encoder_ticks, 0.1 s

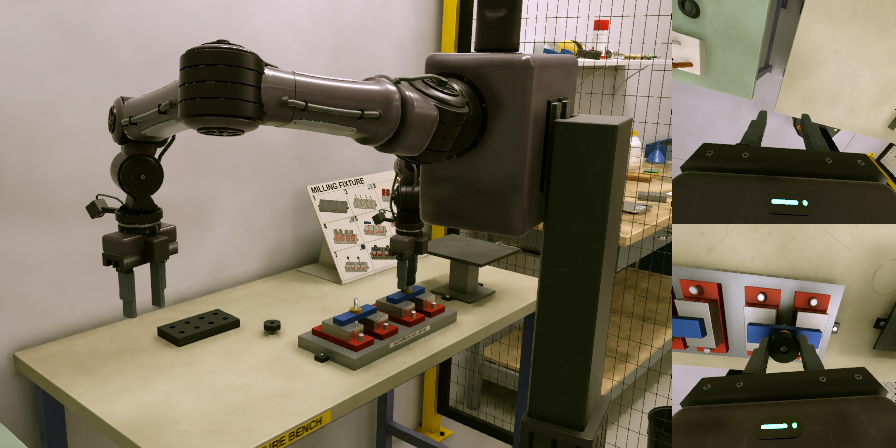R joints 72 75 -104 112 -62 -16 125, 354 -335 957, 0 0 -100, -1 -100 0, 40. L joints 115 67 -125 98 -77 8 120, 462 391 1108, 0 0 -100, 0 -100 0, 48. Torso joints 907. Base. Camera -318 1093 1500, 51 -83 -25, -85 -53 1
2870,2898,862,3326,1345,1869,3468,40,3357,2805,626,3167,1173,2135,3408,48,907,0,0,2048

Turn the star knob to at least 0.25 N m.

2870,2900,863,3325,1345,1874,3464,52,3357,2805,626,3167,1173,2135,3408,48,907,0,0,2048
